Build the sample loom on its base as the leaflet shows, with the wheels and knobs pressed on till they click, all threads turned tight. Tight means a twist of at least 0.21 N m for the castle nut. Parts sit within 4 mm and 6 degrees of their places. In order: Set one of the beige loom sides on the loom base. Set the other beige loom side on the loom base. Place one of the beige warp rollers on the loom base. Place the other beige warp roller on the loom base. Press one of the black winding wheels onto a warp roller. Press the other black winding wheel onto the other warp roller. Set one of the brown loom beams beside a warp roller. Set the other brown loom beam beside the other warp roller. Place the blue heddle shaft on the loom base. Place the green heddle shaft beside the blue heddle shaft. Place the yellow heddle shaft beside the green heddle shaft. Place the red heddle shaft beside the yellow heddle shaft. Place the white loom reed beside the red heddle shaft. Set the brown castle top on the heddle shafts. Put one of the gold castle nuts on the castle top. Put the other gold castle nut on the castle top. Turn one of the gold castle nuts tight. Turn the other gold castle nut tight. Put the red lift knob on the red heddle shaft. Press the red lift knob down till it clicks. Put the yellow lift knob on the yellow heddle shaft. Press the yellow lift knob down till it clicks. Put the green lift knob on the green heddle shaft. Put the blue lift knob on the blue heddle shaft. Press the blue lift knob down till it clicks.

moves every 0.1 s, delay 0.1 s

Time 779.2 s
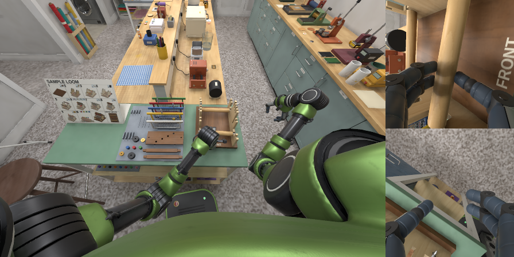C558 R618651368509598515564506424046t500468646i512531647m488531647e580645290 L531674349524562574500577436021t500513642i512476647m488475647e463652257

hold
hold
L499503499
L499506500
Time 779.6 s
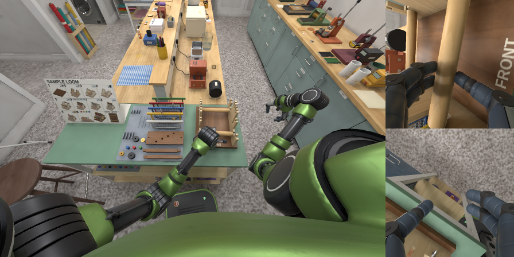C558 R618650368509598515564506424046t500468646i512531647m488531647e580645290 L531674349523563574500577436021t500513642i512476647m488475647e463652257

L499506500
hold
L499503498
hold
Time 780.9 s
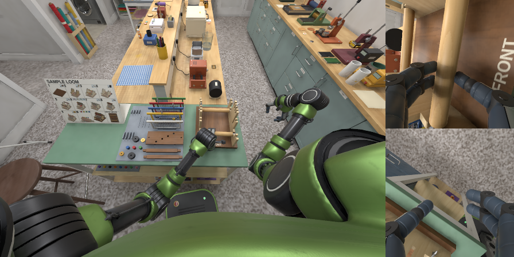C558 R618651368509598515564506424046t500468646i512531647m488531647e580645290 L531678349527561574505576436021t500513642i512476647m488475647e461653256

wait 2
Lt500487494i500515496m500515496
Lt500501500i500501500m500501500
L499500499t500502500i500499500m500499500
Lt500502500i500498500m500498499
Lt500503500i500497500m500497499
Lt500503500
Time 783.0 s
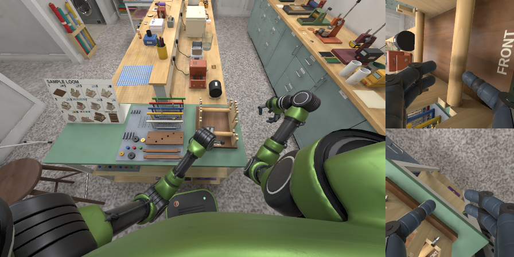C558 R603650364506598517570508429041t500471645i512529646m488529646e574648286 L527666347526559577497580440038t500527645i512473647m488472647e460653254

R412497476501485503500 L447437523520511518500
R410498477500484504500 L434447520521512522500
R409500479499483503500 L421463511518513526500
R408502481497482503500 L413477504514513529500
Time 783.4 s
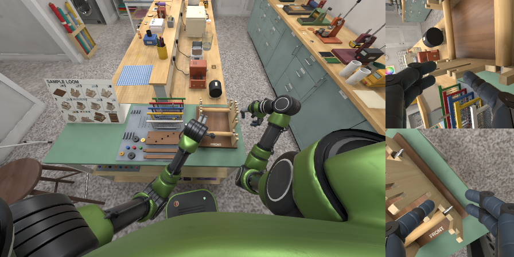C558 R580649358502598518579510439043t500470645i512530646m488530646e564653278 L514649353526549583478587456038t500528646i512473647m488472647e459653256

R408505483496481502500 L408489496509512532500
R408507484495480501500 L406495492504511533500
R408509485494479501500 L406498487500509533500
R408510485494478501500 L407498484497507533500
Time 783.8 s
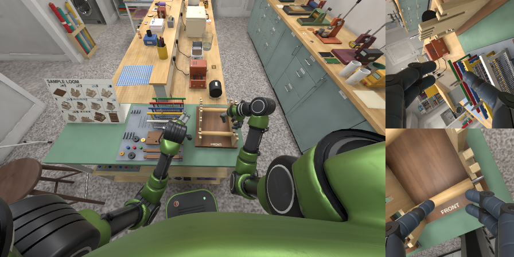C558 R549651352497599514590509458043t500470645i512530646m488530646e557654273 L484643354522547585443577473038t500528646i512473647m488472647e452655250

R408511485494478501500 L407497482494506532500
R407511484494478500500 L408496480491505531500
R407512483494478500500 L409494478489503529500
R408512482495478500500 L410492476487501527500
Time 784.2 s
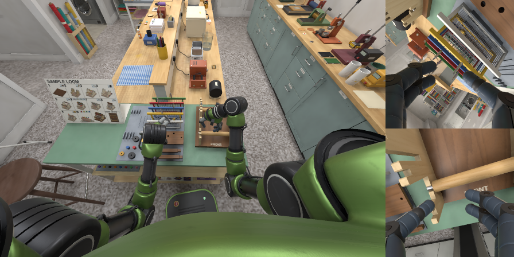C558 R525654348495600508597507476043t500470645i512530646m488530646e551654274 L460643349513556582421556474038t500528646i512473647m488472647e447656244

R408513482495478501500 L411490474485500525500
R409514481496478501500 L411488472484499524500
R409516480496479501500 L412487471483498522500
R410516479497479501500 L412485471483497521500
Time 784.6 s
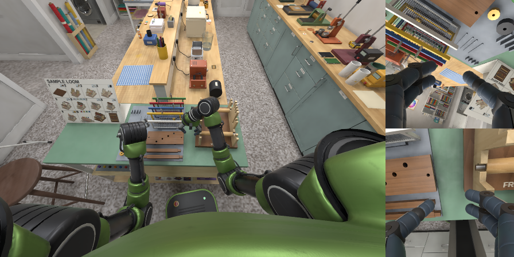C558 R497658343495600501600505498043t500470645i512530646m488530646e544653277 L432640342498569573409529470038t500528646i512473647m488472647e445656244

R410517478497480501500 L413484470483497520500
R410517477498480502500 L414483470484497519500
R410518477498480502500 L416483469484498518500
R410518476498480502500 L420483470485498517500
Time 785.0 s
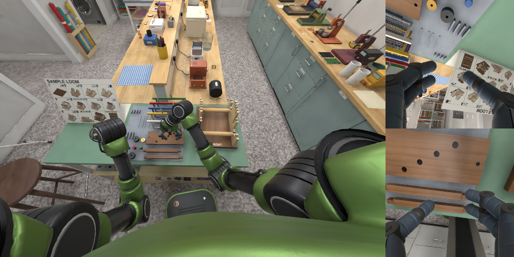C558 R467663336495600496597506522043t500470645i512530646m488530646e535650281 L402635332480579558406502465038t500528646i512473647m488472647e443655248

R411518475499480503500 L431485474488498514500
R411518474500481503500 L445488479490498512500
R412519474500481504500 L464492486
R414519473501480504500
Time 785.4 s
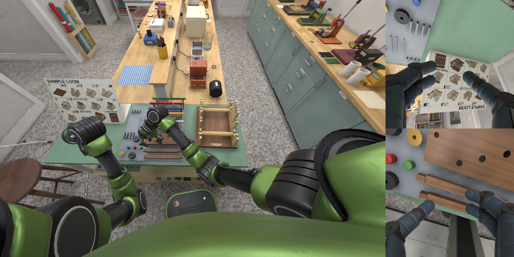C558 R440669328495600493591507542043t500470645i512530646m488530646e522645285 L382631324468582547408484464038t500528646i512473647m488472647e439654253

R418520474501480504500 L493497496
R425520475501480504500
R442522480501483503500 L501499499500500501500
R460522486501486502500 L501499499
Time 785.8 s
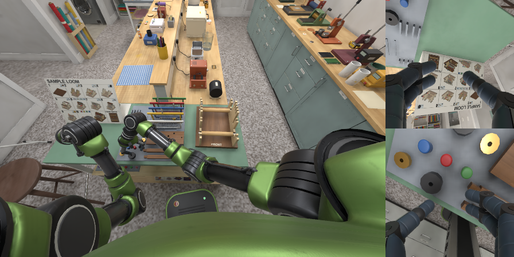C558 R418675322494600493581509558043t500470645i512530646m488530646e506636288 L378631323465582545409481464038t500528646i512473647m488472647e437654253

R478517492501491502500
hold
hold
hold
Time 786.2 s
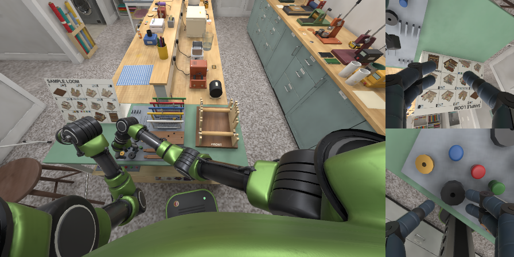C558 R408681318493599493573510567043t500470645i512530646m488530646e499630289 L378631323465582545409481464038t500528646i512473647m488472647e438654253

hold
R501500499
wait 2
R502500500 L503499499
R503500500 L504499500
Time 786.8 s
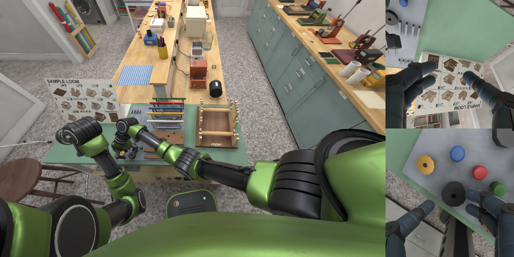C558 R407681318492599493573510567043t500470645i512530646m488530646e499630289 L378631323465582545409481464038t500528646i512473647m488472647e438654253

hold
hold
hold
hold
R500505500t500498500i500502500m500502500
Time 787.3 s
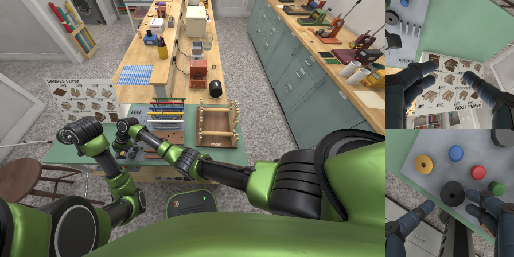C558 R408682318492599493573510567043t500470645i512530646m488530646e499631289 L379631323465582545409481464038t500528646i512473647m488472647e438654253

R500511501
R500517501
R501517501
R501513500
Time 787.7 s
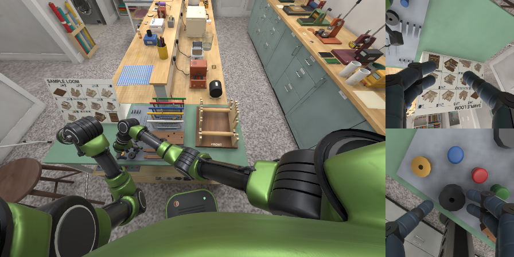C558 R407685319493599493573510567046t500468645i512531646m488531646e498630289 L379631323465582545409481464038t500528646i512473647m488472647e438654253

hold
hold
Rt500504500i500496500m500496500
Rm500495500
Rt500505500i500495500
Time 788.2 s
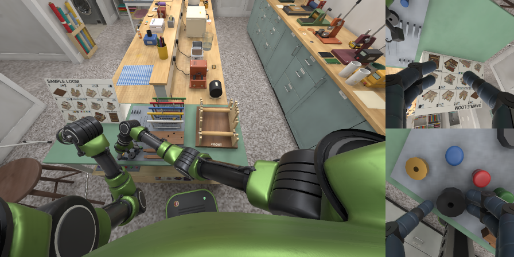C558 R407687319492599493573510567046t500468645i512531646m488531646e498630290 L379631323465582545409481464038t500528646i512473647m488472647e438654253

Rt500505500i500495500m500495500
Rm500495500
Rt500499500i500495500m500499500
Rt500501500i500501500
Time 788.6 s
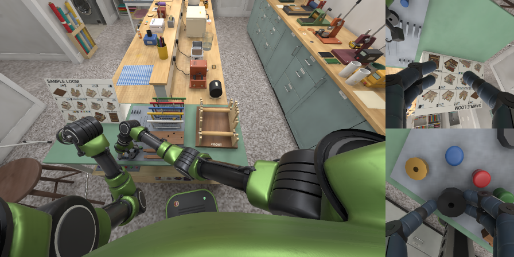C558 R407688319493599493573510567036t500473645i512526647m488526647e498630290 L379631323465582545409481464038t500528646i512473647m488472647e438654253

R501500499t500513496i500492498m500490498
Rt500526490i500483494m500481494
Rt500533484i500474490m500474490
Rm500473490
Rt500527488i500476492m500474491
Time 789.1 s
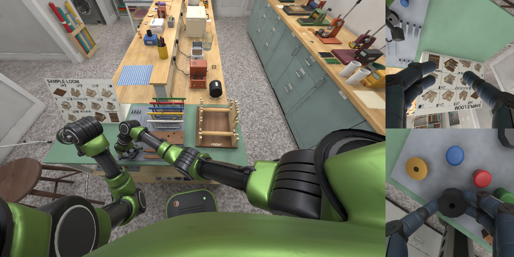C558 R407688319492599493573510567031t500477644i512525646m488526646e498630290 L379631323465582545409481464038t500528646i512473647m488472647e438654253

Rt500521492i500481494m500479493 L501499499
Rt500520493i500482495
hold
Rm500480494
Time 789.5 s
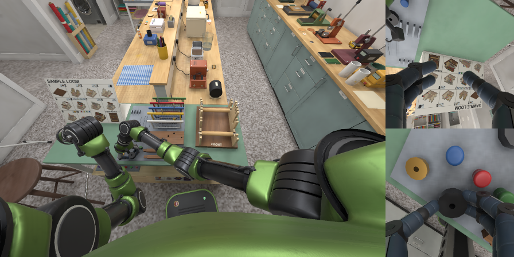C558 R407688319492599493573510567031t500477644i512525646m488526646e498630290 L379631323465582545409481464038t500528646i512473647m488472647e438654253

hold
R502498499501499501500
R504491499502496502500t500524490i500480493m500477492
R509484499505490505500t500521492i500482494m500480493
R521480501509481510500
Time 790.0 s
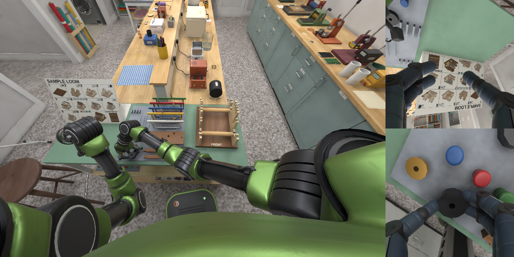C558 R408687319492599494572510568031t500477644i512525646m488526646e499630289 L379631323465582545409481464038t500528646i512473647m488472647e438654253

R535480502515471515500 L504499500500501500500t500504500i500497500m500498500
R551483503519464517500t500522492i500481494m500479493 L516501504497505500500
R562484505523460519500t500525490i500478493m500476492 L531503510493509500500
R570486506527460519500t500528488i500476491m500474490 L551506517489516500500
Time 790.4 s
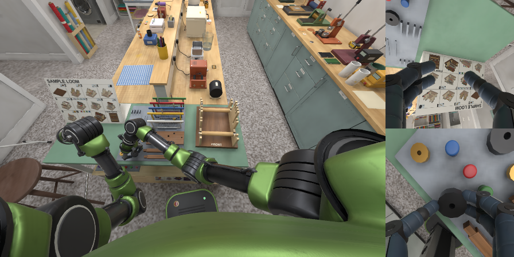C558 R416682320480598503552508585031t500477644i512525646m488526646e508638286 L380631323466582545408481466042t500530646i512471647m488471647e438654253

R574487506530461518500t500529486i500475490m500472489 L566508522486521500500
R575488506533463518500 L578509525484525500500
R576487506536465517500t500529487 L584510526483528500500
R576485507538467516500 L587511525483529500500
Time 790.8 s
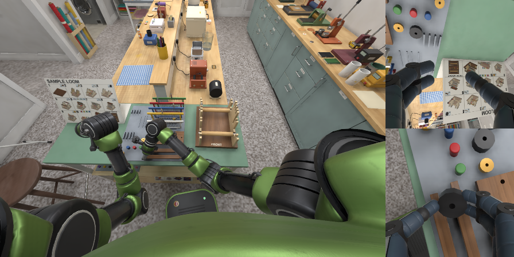C558 R436677323456588518514487598031t500477644i512525646m488525646e527650277 L397633329473588540404477486044t500531646i512470647m488471647e441654255

R577482507540469514500 L589511524483530500500
R578478508542469511500 L590511523484530500500
R580474508543469508500 L591511522484530500500
R582470509543470504500 L591510520485531500500
